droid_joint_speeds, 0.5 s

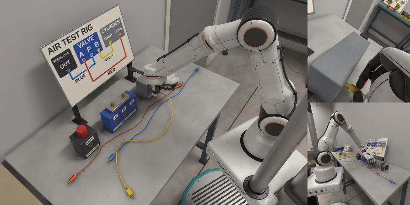R joints -37 21 116 -67 63 118, 553 194 52, 12 6 -99, 49 -87 1, 0, tips 24 50 155, 26 78 157, 9 64 87, -15 62 78, -32 60 71. Torso joints 530. Base. Camera -209 670 957, 58 -34 -74, -51 -86 0

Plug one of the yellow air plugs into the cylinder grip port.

[0.00, -0.01, 0.03, 0.00, -0.01, 0.02, 1.00, 0.001, 0.012, -0.006, 0.002, -0.010, -0.008, 0.000, 0.000, 0.000, 0.001, -0.001, 0.003, 0.001, -0.002, 0.002, 0.000, 0.000, 0.000, 0.000]
